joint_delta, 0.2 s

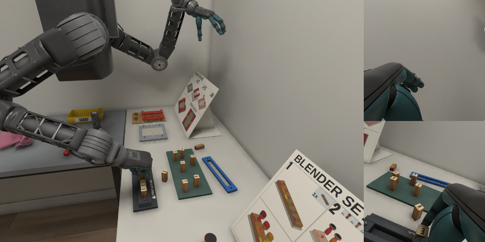R joints -66 2 34 136 72 -50 -37, 173 -341 81, 5 31 -95, 100 3 6, 6, tips 15 30 124, 16 57 126, 7 45 63, -11 43 56. L joints 54 14 -22 117 45 -98 -1, 529 55 498, 33 -10 -94, -60 74 -29, 96, tips 15 12 123, 21 -106 124, 4 -106 125, -13 -107 122. Torso joints 443. Base. Camera 191 -927 562, 19 88 -44, 98 -20 1

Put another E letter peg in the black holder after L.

R503492497495493508505494t501513496i502488495m500500500r500500500 B500500500
